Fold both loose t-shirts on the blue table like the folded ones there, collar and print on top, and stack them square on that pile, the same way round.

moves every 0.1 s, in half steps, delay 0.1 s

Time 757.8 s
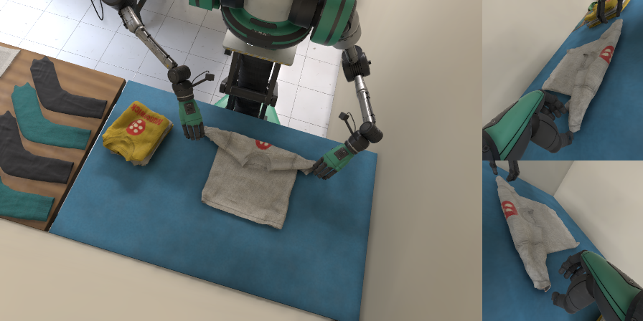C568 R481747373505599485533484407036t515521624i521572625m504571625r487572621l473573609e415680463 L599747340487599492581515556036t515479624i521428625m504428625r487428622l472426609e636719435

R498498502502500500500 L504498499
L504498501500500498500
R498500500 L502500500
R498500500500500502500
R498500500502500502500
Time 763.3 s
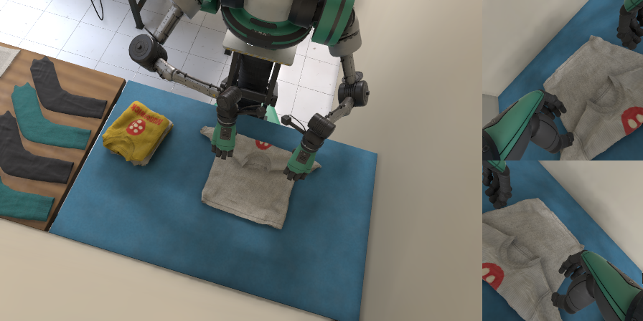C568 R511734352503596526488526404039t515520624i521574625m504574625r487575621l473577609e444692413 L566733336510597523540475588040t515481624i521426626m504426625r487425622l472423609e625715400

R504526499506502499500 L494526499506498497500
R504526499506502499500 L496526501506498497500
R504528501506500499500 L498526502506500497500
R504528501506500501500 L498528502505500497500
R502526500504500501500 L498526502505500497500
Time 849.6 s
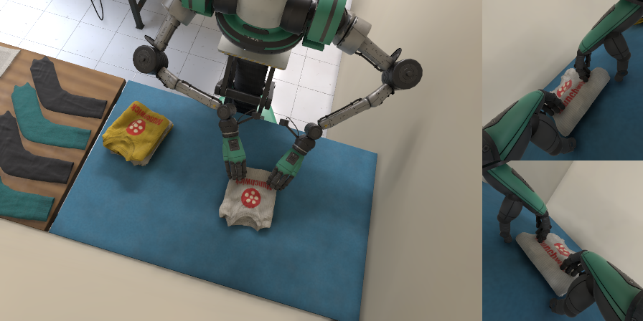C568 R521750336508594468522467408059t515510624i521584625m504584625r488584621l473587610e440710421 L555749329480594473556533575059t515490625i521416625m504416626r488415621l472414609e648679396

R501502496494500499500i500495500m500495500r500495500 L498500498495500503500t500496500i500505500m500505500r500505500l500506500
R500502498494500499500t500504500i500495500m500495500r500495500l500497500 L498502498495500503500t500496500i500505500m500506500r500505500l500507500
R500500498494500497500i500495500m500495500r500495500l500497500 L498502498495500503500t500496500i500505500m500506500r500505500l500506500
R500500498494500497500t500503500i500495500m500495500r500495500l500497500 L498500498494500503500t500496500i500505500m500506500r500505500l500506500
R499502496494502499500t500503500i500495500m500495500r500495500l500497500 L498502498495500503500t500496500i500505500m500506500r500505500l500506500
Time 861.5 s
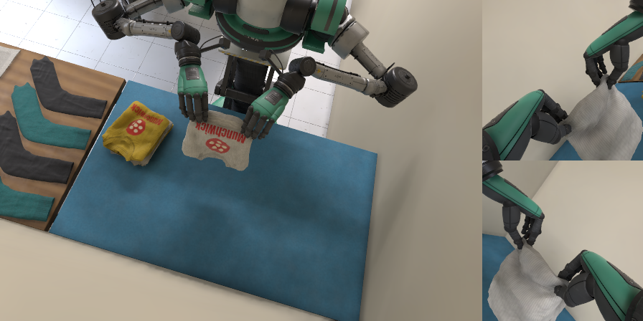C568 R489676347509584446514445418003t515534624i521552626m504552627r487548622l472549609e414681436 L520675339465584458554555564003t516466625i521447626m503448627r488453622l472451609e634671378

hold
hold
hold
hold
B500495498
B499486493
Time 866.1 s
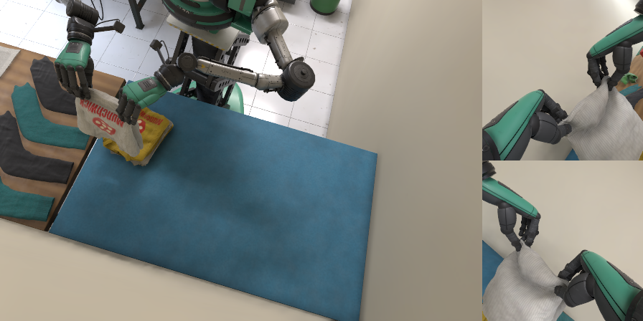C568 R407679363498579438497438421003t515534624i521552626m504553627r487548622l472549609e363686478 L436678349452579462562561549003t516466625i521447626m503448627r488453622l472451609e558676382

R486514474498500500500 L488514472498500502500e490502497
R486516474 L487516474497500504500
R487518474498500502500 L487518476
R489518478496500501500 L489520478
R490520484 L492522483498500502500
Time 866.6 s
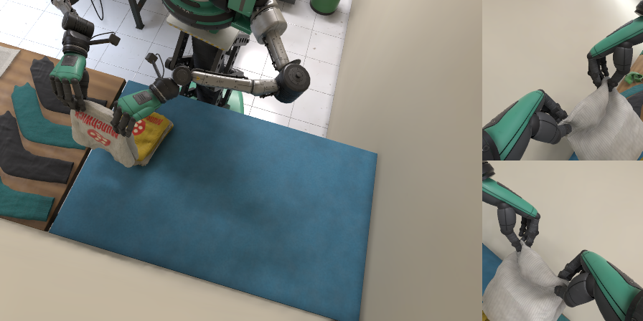C568 R403684356498578437498437422003t515534624i521552626m504553627r487548622l472549609e364689475 L432683341450578461561563548003t516466625i521447626m503448627r488453622l472451609e555678381

R493522491498500500500e500506502 L495522491
R499522496498500500500e499506506 L499522496498500502500
R502522502498500500500 L502524502
R503522508496500499500 L503524506498500502500
R504526513 L507526511
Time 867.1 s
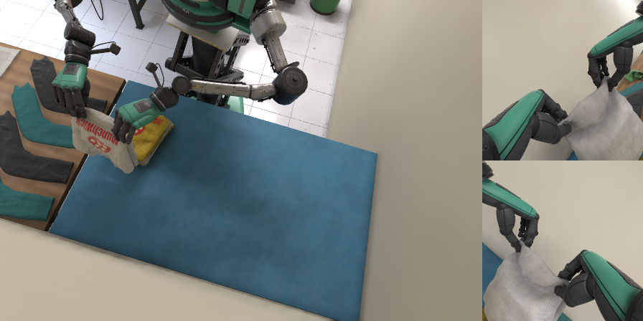C568 R402690354498576435498435424003t515534624i521552626m504553627r487548622l472549609e365691476 L431689340449576460560564547003t516466625i521447626m503448627r488453622l472451609e554681382

R504524513 L506524513500498502500
R506522513498500500500 L508520515
R508518515 L508520515498500502500
R510516518 L510516518
R509516519498500500500 L509514519
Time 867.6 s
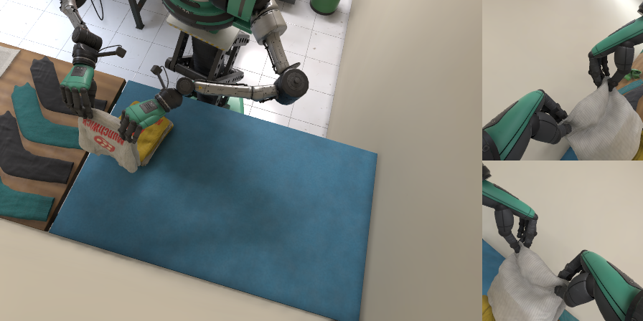C568 R404696358498575434498434425003t515534624i521552626m504553627r487548622l472549609e365695480 L433695343448575459559566547003t516466625i521447626m503448627r488453622l472451609e557685384

R509514521 L511514520500500502500
R509514521 L511514522
R509514519 L511514520
R510514518498500500500 L509514519e511500506
R510514518 L508514517498500500500
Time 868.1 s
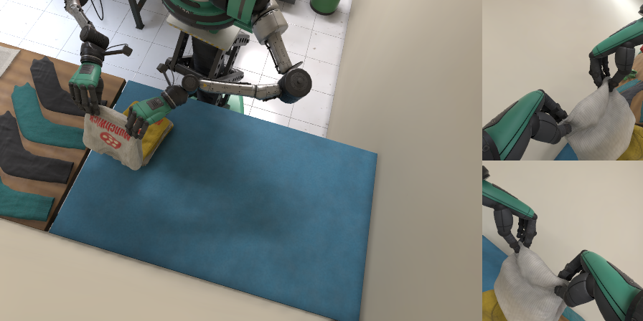C568 R407701363498574433498433426003t515534624i521552626m504553627r487548622l472549609e366699486 L436699349447574459558567547003t516465625i521447626m503448627r488453622l472451609e561688387

R508514517 L508514517
R508514517 L508514515
R508514517 L508514515500500502500
R508512515 L508514515
R508514513498500502500 L508514515
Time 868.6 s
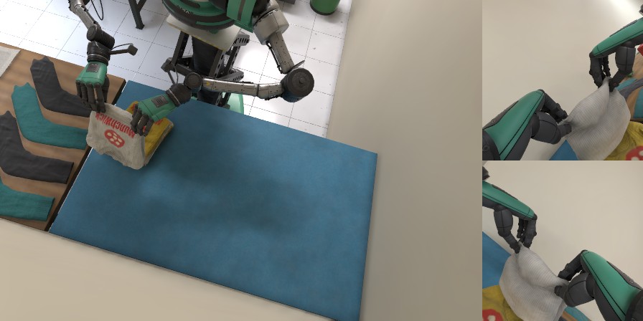C568 R409704368499574433498433426003t515534624i521552626m504553627r487548622l472549609e366700489 L438703353447574458558568546003t516465625i521447626m503448627r488453622l472451609e563689388

R506512513 L508512513
R506512513 L507512511
R505510511e499498510 L507510511
R505510511 L505510511
R505508511 L505508511
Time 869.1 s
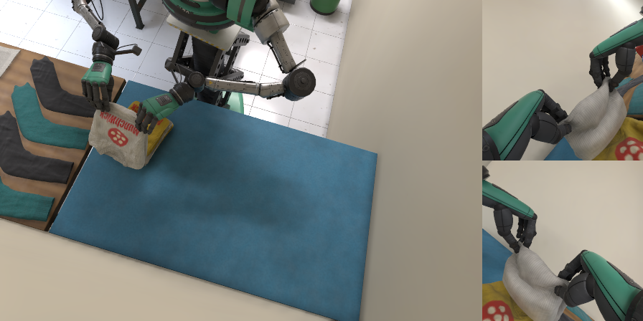C568 R411708371498573432498432427003t515534624i521552626m504553627r487548622l472549609e366702493 L440706357447574458557568546003t516465625i521447626m503448627r488453622l472451609e566691390

R505508509 L505508509
R501504504 L503504505
hold
R500500500 L500500502
hold
L500500500498500502500
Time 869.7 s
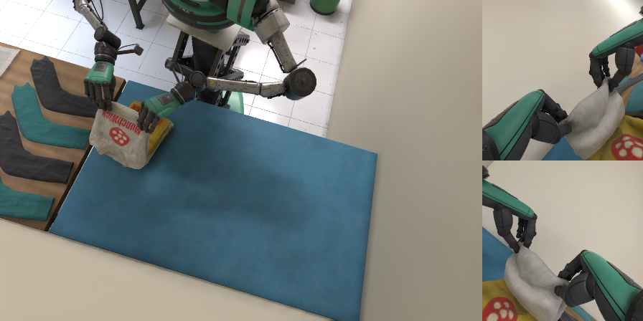C568 R412709372498573432498432427003t515534624i521552626m504553627r487548622l472549609e367702494 L441708358447574458557568546003t516465625i521447626m503448627r488453622l472451609e566691391

hold
R500500502
hold
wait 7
R503502505 L503502505
R505506509 L505506509
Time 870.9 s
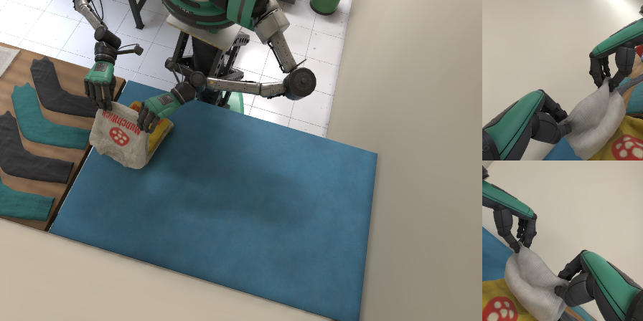C568 R411709372498573432498432427003t515534624i521552626m504553627r487548622l472549609e367702494 L440708358446573457557568546003t516465625i521447626m503448627r488453622l472451609e566692391

R506508513498502500500 L507508511
R506510513 L506510513
R506512513 L506512513
R506512515 L508514515
R508516515 L508514515
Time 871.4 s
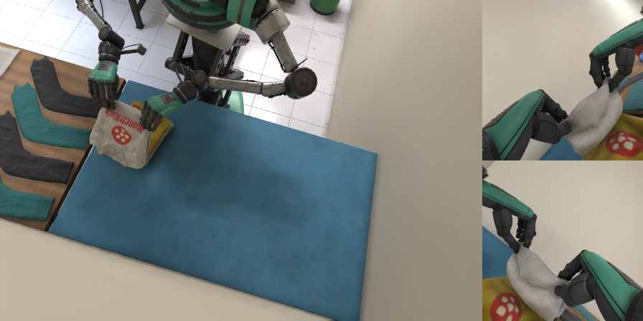C568 R413712376498573431498431427003t515534624i521552626m504553627r487548622l472549609e368704497 L442711361446573457557568546003t516465625i521447626m503448627r488453622l472451609e568693393

R508516517 L508516517
R510516518498500500500 L510518518500502502500
R510518518 L510518518
R508520517 L510518518
R508520517 L510520518498500500500
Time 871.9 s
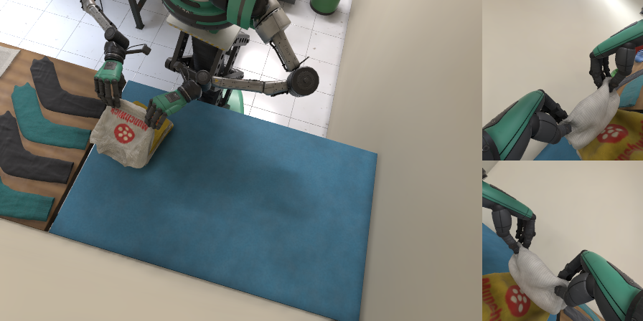C568 R415716380498572431498431428003t515534624i521552626m504553627r487548622l472549609e369706501 L444715365445572458557569545003t516465625i521447626m503448627r488453622l472451609e570694396

R508520517 L508522517
R510520518 L508522517e505502507
R508522517 L508522517
R508522515 L508520515
R508522515e502502512 L508522515
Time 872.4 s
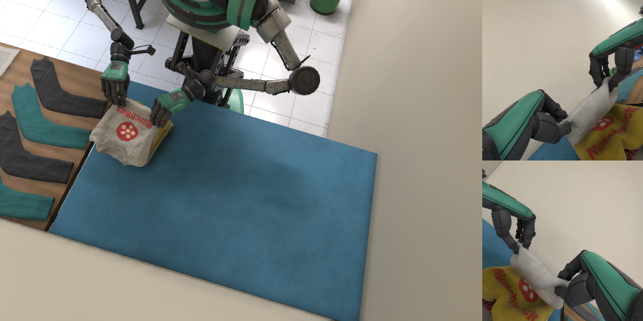C568 R418723385498572431498431428003t515534624i521552626m504553627r487548622l472549609e371708506 L447721370445572457557570544003t516465625i521447626m503448627r488453622l472451609e573696399

R508520515 L508520515
R506520513 L508520515
R504520513 L506518513
R505518511 L507518511
R505516509 L505516509
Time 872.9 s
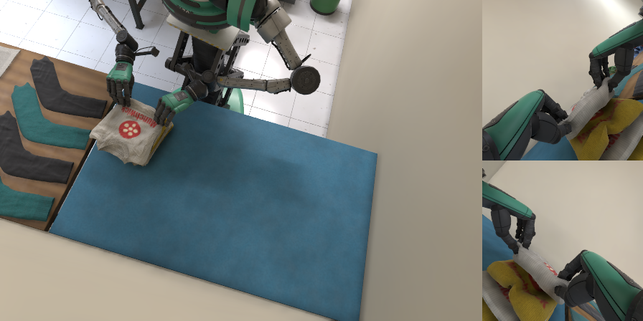C568 R420728388498572431498431428003t515534624i521552626m504553627r487548622l472549609e372709509 L449726374445572457557569544003t516465625i521447626m503448627r488453622l472451609e574697400

R505514509 L505514509
R503510508 L503512506
R501506504
hold
hold
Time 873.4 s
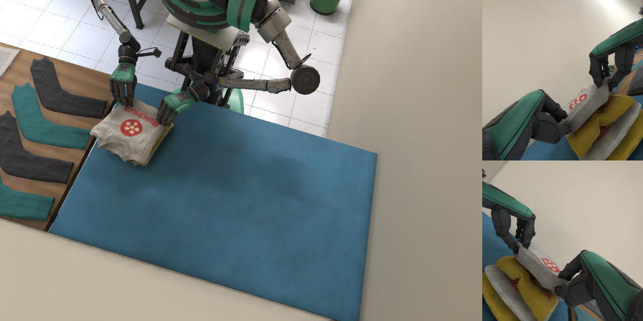C568 R421731390498572431498431428003t515534624i521552626m504553627r487548622l472549609e373710511 L449730375445572457557569544003t516465625i521447626m503448627r488453622l472451609e574698402

hold
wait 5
R501502504t503527490i499483493m500491495r500501500l500502501 L504502503t502471488i498516493m501511494r500498500l500498501
R503504506t502513495i500496497m500501497r499509501l499509502 L505504505t500486494i499504497m501500497r499492500l498492501
R503502506t501497500i501511500m500511499r500513500l499516501 L503500506t499503499i501489500m501487500r499482500l499482501
R503498505t501491500i502516500m501512498r500516500l501519500 Lt500510500i503486500m501485499r500478502l500481500
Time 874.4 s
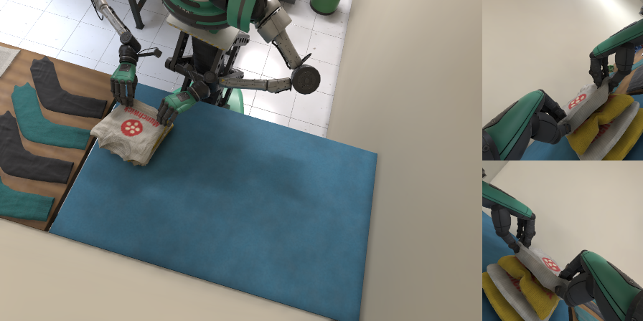C568 R421732391498572431498431428005t514535624i520554626m504555626r487553622l471554610e373710512 L450730376445572457557569544004t516464624i519444626m503445627r487448622l471446610e575698402

R503496505t501489501i501516499m500514499r501510499l501514499 L501496504t499513500i502487498m501486498r501486500l501487499
R505496507i500509499m500508500r500508500l501507499 L503494506502500498500t500509500m500493498l501494499
R505496511502500500500t500497500i500502499m500503500r500504500 L505494511t500503500i500498499m500498499
R506494513t499500500i500498500m500499501 L506496513
R506494513504500501500t500501500 L506496513503500496500i499502501m500501501
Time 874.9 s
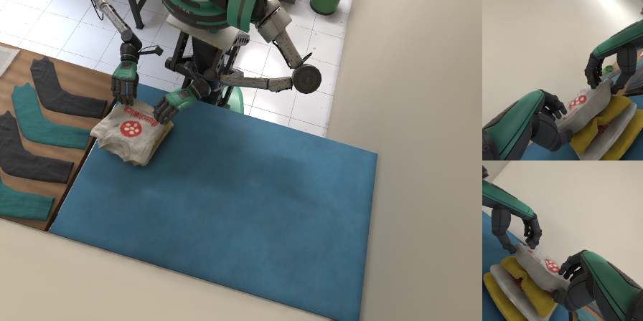C568 R422731393498573431498431427030t515525624i521570625m504569625r487568622l472571609e373710512 L451729378446573458557569545030t515476624i521430625m504431625r488431622l472429609e575698402

R508496513504500499500t500501500 L508496515t500499500
R510496518504500499500 L510496516503500496500
R507498519506500501500 L510498518503500496500
R504498513 L507498511
hold
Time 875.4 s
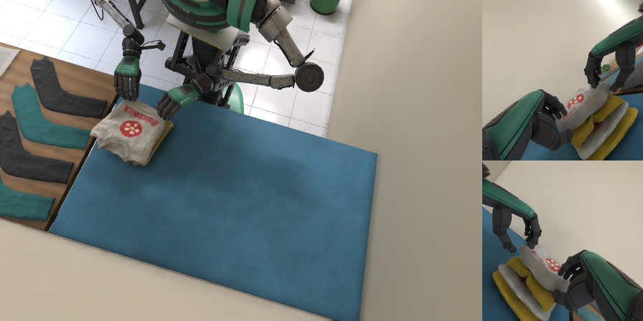C568 R424730397498575434498434425028t515525624i521568625m504568626r487569622l472571609e372708514 L453728382448575459559566547028t515475624i521432626m504432626r488431622l472429609e577696403

hold
hold
B496500500
B483500500
B468500500
B457500500
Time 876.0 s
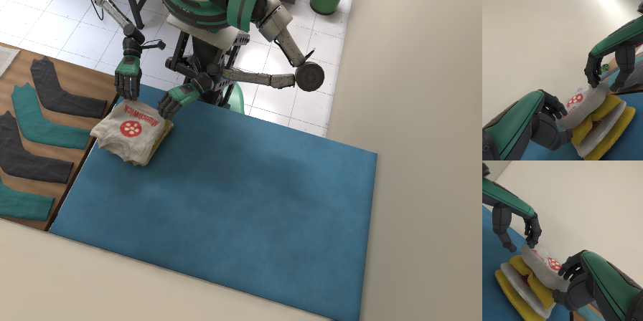C568 R425731398498576435498435424028t515525624i521568625m504568626r487569622l472571609e373708517 L454729383449576460559565547028t515475624i521432626m504432626r488431622l472429609e579696405

B455500500
B461500500
B476500500
hold
hold
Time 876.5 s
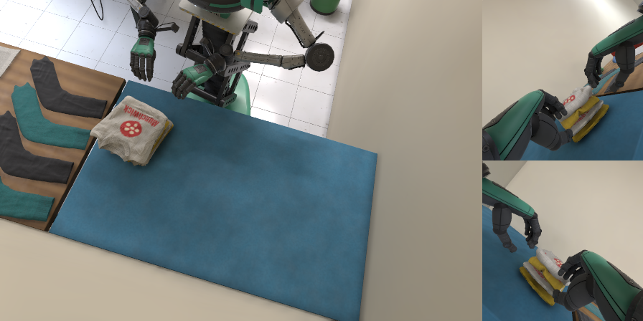C568 R435729419498575434498434425028t515525624i521568625m504568626r487569622l472571609e383708535 L465728404448575459559566546028t515475624i521432626m504432626r488431622l472429609e588696424

hold
hold
hold
hold
hold
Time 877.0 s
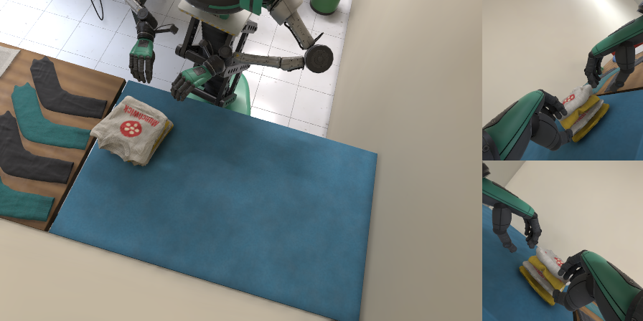C568 R434730417498576435498434424028t515525624i521568625m504568626r487569622l472571609e382708534 L464728402448575459559566547028t515475624i521432626m504432626r488431622l472429609e588696423

hold
hold
hold
R497490495502500500500t500495500i500505500m500505500r500505500l500505500 L499490496502500498500t500505500i500495500m500495500r500495500l501495500
R491482491506500501500t500489500i500511500m500511500r500511500l500510500 L496482487503500496500t500511500i500489500m500490500r500490500l501490500
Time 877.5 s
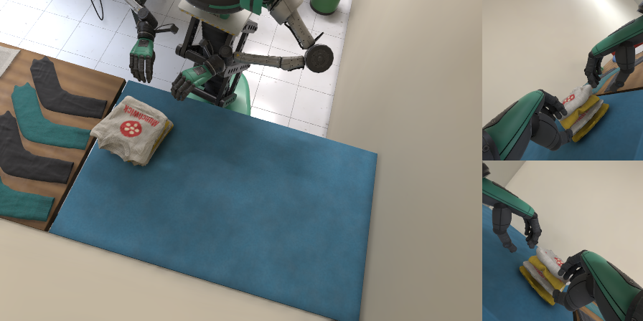C568 R434730417498576435498435424028t515525624i521568625m504568626r487569622l472571609e383708534 L464728402448575459559566547028t515475624i521432626m504432626r488431622l472429609e588696423

R488478486508500499500t500485500i500515500m500516500r500513500l500515500 L494476483505500495500t500515500i500485500m500485500r500487500l500485500
R488476484508500499500t500483500i500517500m500517500r500515500l500515499 L495476481507500493500t500517500i500483500m500483500r500485500l500486500
R484472482510500499500t500482500i500517500m500517499r500517500l500515497 L493472479507500491500t500518500i500483500m500483500r500482500l500487498
R482468481510498499500t500482500i500517500m500517500r500519500l500513495 L493468477505498491500t500518500i500483500m500483500r500484500l500488496
R480466481512498500500t500483499i500513500m500517500r500518499l500513494 L491466475507498491500t500517498i500487499m500483499r500482500l500488495
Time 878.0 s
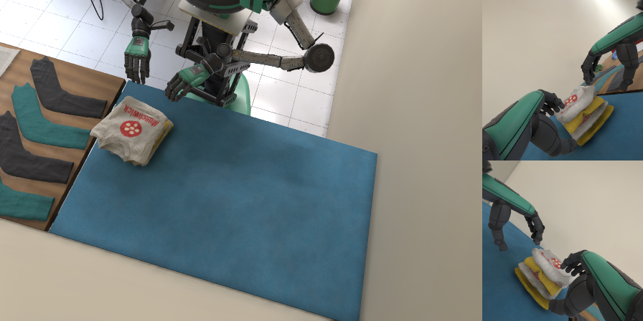C568 R431724414498580440497440420070t515505625i521590626m504590626r487589622l472591608e379705529 L462723398453580463563560550070t515495625i521410626m504411626r488411622l472410609e586693420

R481464479512500500500m500511500 L492464473507500491500i500491498l500490495
R479464479514500500500i500505499 L492464471508500489500t500505499i500495499
R479462479514500500500 L494462471510500487500i500496499
R477462479516500500500 L496460469512500488500
R477462479516500498500l500501500 L497460467512500488500
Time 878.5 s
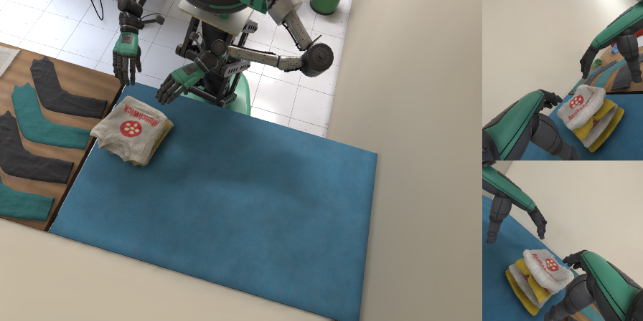C568 R425715408498587450498450413096t515489623i521605625m504606626r487606621l472604602e375699521 L460714391462587469568549554096t515512623i521394624m504394625r488393622l472396602e582688414

R475460478516498498500 L497462467510500487500
R475460478518498501500 L499462467510500487500
R475462478518500501500 L501462466512500488500
R475462478516500500500 L501462464512500488500e477474479
R473462478516500500500 L499462464510500487500e475476478
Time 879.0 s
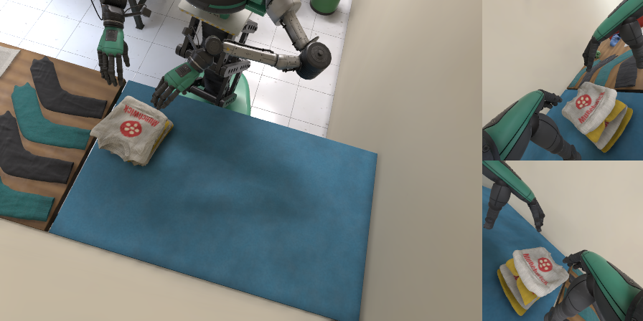C568 R418705403499594465498465406096t515488623i521605625m504606626r487607621l472603603e373693510 L460704382473594478573535558096t515512623i521394624m504394625r488393622l472396602e576682408

R473464476516500500500 L497464465510500487500e471480480
R473466476516500500500 L497464465510500489500
R473468476514500500500 L497466463510500489500
R473468476514500500500 L497470465508500489500
R475470478514500500500 L497470467508500489500
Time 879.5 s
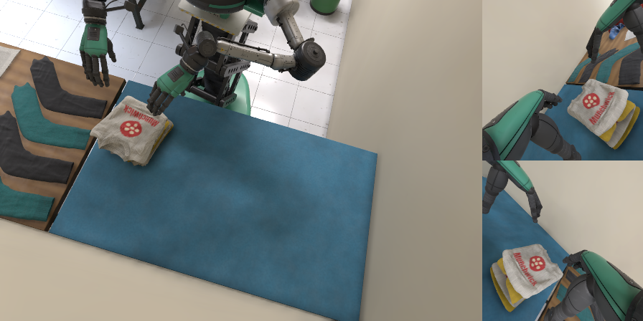C568 R410695396499598481498481402096t515488623i521605625m504606626r487607621l472603603e373686496 L460694371485598488577519561096t515512623i521394624m504394625r488393622l472396602e567676402

R476472481512500500500 L498472469507500491500
R476474481510500499500 L498474469507500491500
R478476481510500499500 L498478471507500491500
R480480483510500499500 L497480475505500493500
R482484485508500501500 L499482478505498495500
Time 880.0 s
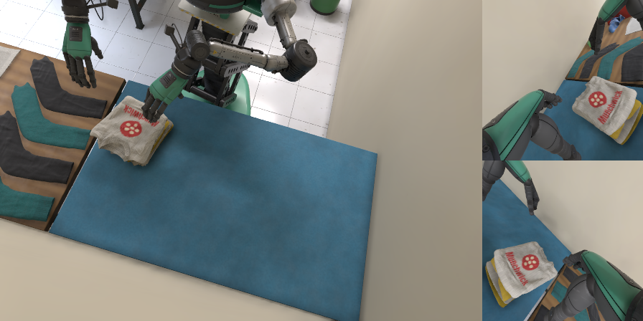C568 R404689392500600491498491400096t515488623i521605625m504606626r487607621l472603603e375682489 L460688364493600495578508562096t515512623i521394624m504394625r488393622l472396602e560673399

R486486488506500501500 L501484482505498495500
R493490493 L499490490
hold
L500500500
hold
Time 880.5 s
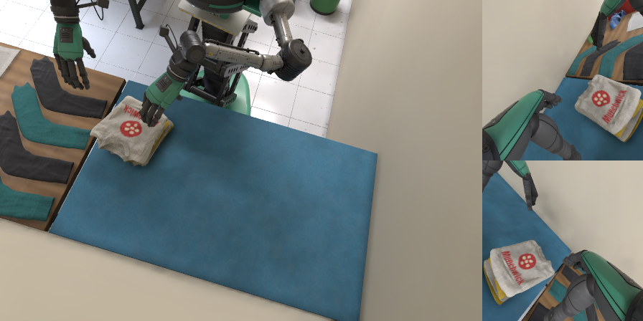C568 R401686389500600496498496400096t515488623i521605625m504606626r487607621l472603603e376679485 L459685360497600498578503562096t515512623i521394624m504394625r488393622l472396602e555671397

hold
hold
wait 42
R495502505 L510502499
R490504511498498500500 L520508499498502502500
R488506514496496499500 L526510500495502503500
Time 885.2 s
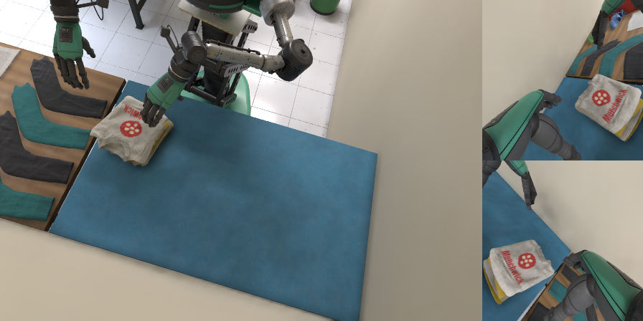C568 R401687390500600496498496400096t515488623i521605625m504606626r487607621l472603603e376679486 L461686360497600498578504562096t515512623i521394624m504394625r488393622l472396602e556671398

R486508516496496499500 L531512498495502503500
R483510518496496499500 L535514499497500504500
R483510520496494499500e485502534 L537514497497500506500
R481510522496494499500 L541516498497502506500
R479510521494494499500 L543516498497502506500
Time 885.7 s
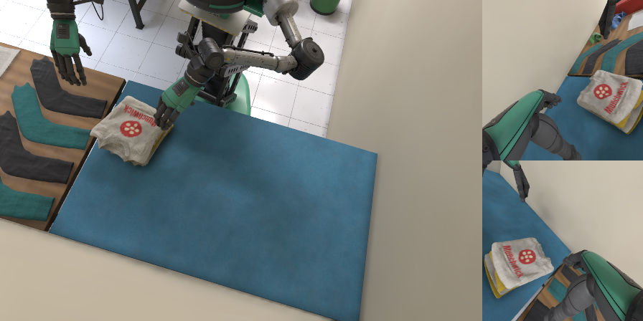C568 R396689394501600492502492400096t515488623i521605625m504606626r487607621l472603603e373681493 L469689359492600494579510561096t515512623i521394624m504394625r488393622l472396602e566674401

R479510523494494499500 L545516496495502505500e553496528
R476512525494494499500 L547518496495502505500
R476514525494494499500 L549520497495502505500
R476514525494492499500 L549522497495502507500
R474512527494492499500 L551520495495502507500
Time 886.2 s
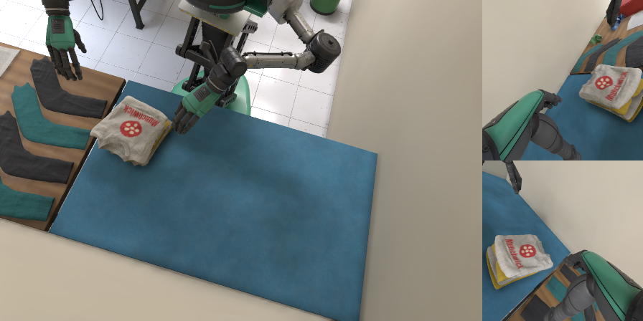C568 R390693401502599486509486401096t515488623i521605625m504606626r487607621l472603603e370683507 L483695358486598490579517559096t515512623i521394624m504394625r488393622l472396602e584674411

R474514527494492499500 L551520495495502505500
R476514527492494499500 L551520497495502505500
R474514527492494499500 L551520497495500507500
R474514527494492499500 L551520497495500507500
R476512525494492499500 L551520495497502506500
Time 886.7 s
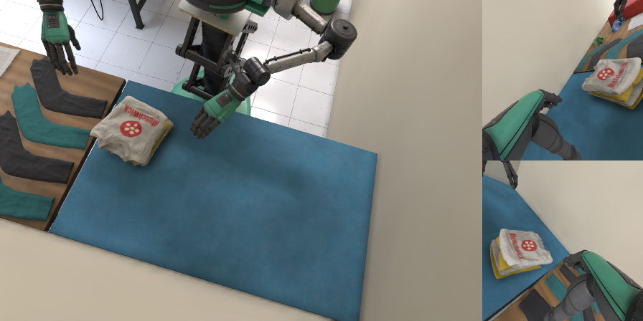C568 R383696408504598480515480403096t515488623i521605625m504606626r487607621l472603603e369683517 L495700357480597485578525557096t515512623i521394624m504394625r488393622l472396602e594670421

R476512525494494499500 L549522495497502506500
R476512525494494499500 L547522496495502505500
R477514523494494499500 L545518498495502505500
R477512521494494499500 L543516496497502506500
R479512521496494497500 L541518496497502506500
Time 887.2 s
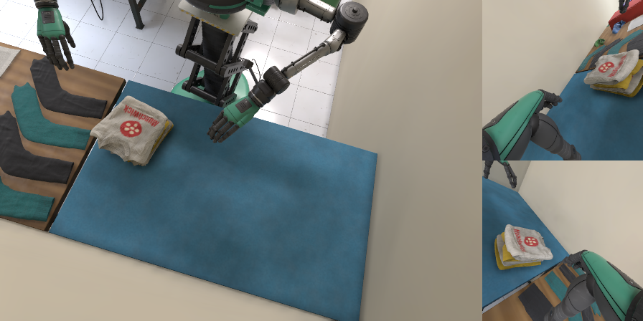C568 R377700414506597475521474406096t515488623i521605625m504606626r487607621l472603603e369681529 L508705355475595482578531554096t515512623i521394624m504394625r488393622l472396602e602663431

R481510520496494497500 L539516495495502505500
R483510518496494499500 L537514497495500505500
R484508516496496499500 L533512497497500504500
R486508514496498499500 L527510498
R488506510496498499500 L522510499498502502500
